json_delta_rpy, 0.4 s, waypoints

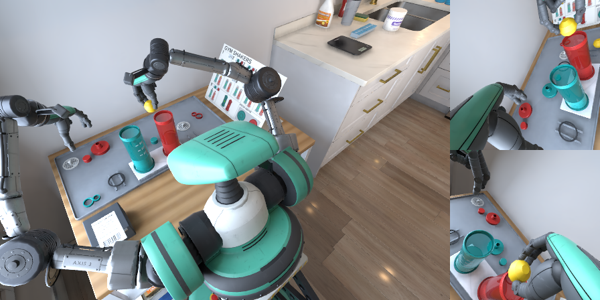R 561 15 298, -1 -2 -100, 95 31 -1, 34, tips 16 21 125, 24 70 126, 6 69 125, -10 43 56, -22 42 51. L 574 254 281, 0 -1 -100, -77 64 -1, 86, tips 16 4 124, 23 -97 125, 6 -97 125, -10 -40 66, -21 -39 59. Base. Camera -116 193 786, 53 -39 -75, -61 -79 -2

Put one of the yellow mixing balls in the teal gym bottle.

{"right": {"position": {"x": 7.5, "y": 85.7, "z": -25.1}, "rotation": {"roll": 0.6, "pitch": -0.2, "yaw": 11.3}, "grip": 0.20, "thumb": {"thumb_x": 0.1, "thumb_y": 6.0, "thumb_z": -1.0}, "index": {"index_x": -0.9, "index_y": -4.8, "index_z": -1.0}, "middle": {"middle_x": 1.0, "middle_y": -2.0, "middle_z": -1.0}, "ring": {"ring_x": 0.0, "ring_y": -1.0, "ring_z": 2.0}, "little": {"little_x": 1.0, "little_y": -1.0, "little_z": 2.0}}, "left": {"position": {"x": 0.2, "y": -0.1, "z": -0.6}, "grip": 0.90, "thumb": {"thumb_x": -0.2, "thumb_y": -0.1, "thumb_z": 0.0}, "index": {"index_x": 0.0, "index_y": 0.1, "index_z": 0.0}, "middle": {"middle_x": 0.1, "middle_y": -0.2, "middle_z": 0.0}, "ring": {"ring_x": -0.1, "ring_y": -0.8, "ring_z": -0.3}, "little": {"little_x": 0.3, "little_y": 0.1, "little_z": 0.0}}, "base": {"forward": -0.1, "left": 0.0, "turn_left": 0.0}}
